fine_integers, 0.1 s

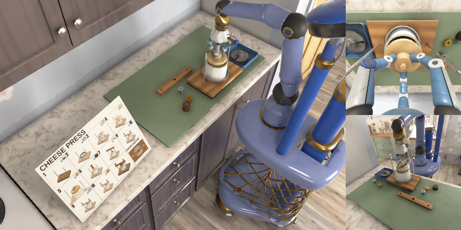R 438 5 188, 1 0 -100, 50 86 1, 34, tips 0 -25 146, 21 12 146, -22 13 146. Base. Camera -229 1039 1231, 43 -45 -78, -74 -68 -1
43771,529,18809,8162,30283,101,3356,0,-2479,14594,2105,1201,14594,-2176,1294,14623,0,0,0

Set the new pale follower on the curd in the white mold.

43622,603,18758,8233,30371,65,1859,0,-926,13923,133,95,13601,-93,78,13530,1,12,0
